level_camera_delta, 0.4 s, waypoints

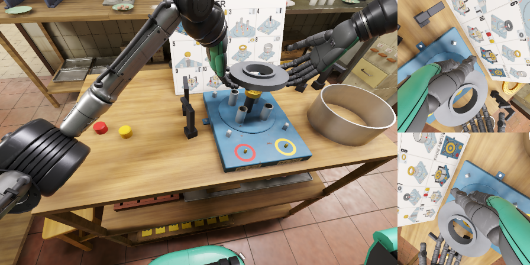R 217 205 425, -96 24 14, 28 92 28, 17, tips 69 88 87, 30 116 117, 5 125 124, -19 116 119, -43 99 102. L 121 206 418, 90 24 38, 34 -92 -22, 17, tips 69 -88 87, 30 -117 117, 5 -124 124, -19 -116 118, -43 -99 102. Base. Head -10 42. Camera 425, 2 78 63, 100 -3 0

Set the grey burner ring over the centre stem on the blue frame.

R496534486512499502486t500500500i500499502m501485506r500499500l500500500 L506534486513500499484t500500500i497507502m501507502r500501501l501502502 B500499500
